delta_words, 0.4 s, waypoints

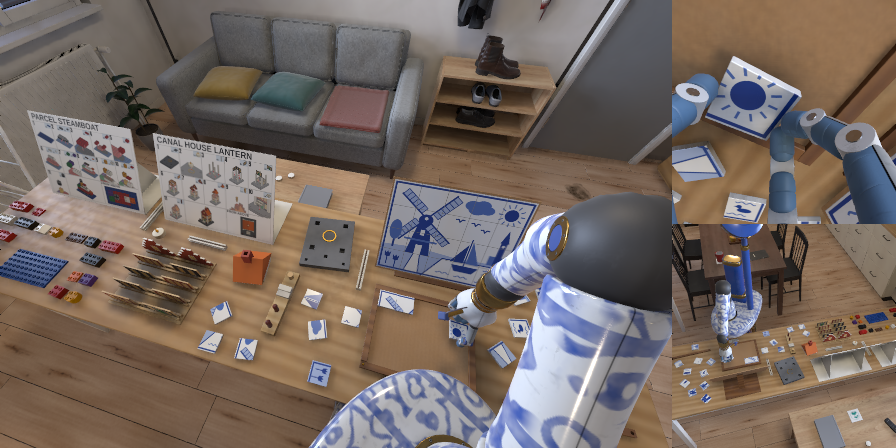R 335 738 223, 2 100 1, 26 -1 97, 33, tips 0 -58 148, 5 4 145, -9 3 147. Base. Head 45 54. Camera 789, 0 81 59, 100 0 0

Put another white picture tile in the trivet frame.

R right 9 down 10 away 14 tipaway 3 ccw 1 tipright 6 close 15t500503500i497497498m502499499 B500500500
